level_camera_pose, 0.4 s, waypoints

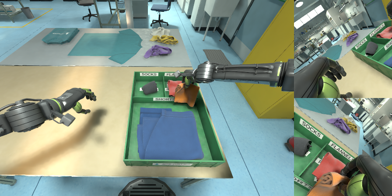R 211 484 494, 0 100 8, 3 -8 100, 6, tips 13 40 123, 21 60 126, 4 61 126, -13 54 122, -28 56 109. L -246 429 321, 17 94 30, -24 34 -91, 40, tips 15 -19 124, 21 -74 125, 4 -75 125, -13 -75 122, -28 -77 109. Base. Head 0 50. Camera 1439, 0 77 64, 100 0 0
R553621373500600508503492600006t500500500i500500500m500500500r500500500l500500500 L438607330517594530476534409040t500500500i500500500m500500500r500500500l500500500 B500500500 E500500

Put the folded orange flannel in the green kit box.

R553631396500600504502496600000t504516494i499488496m501492497r500499500 Lt500499500
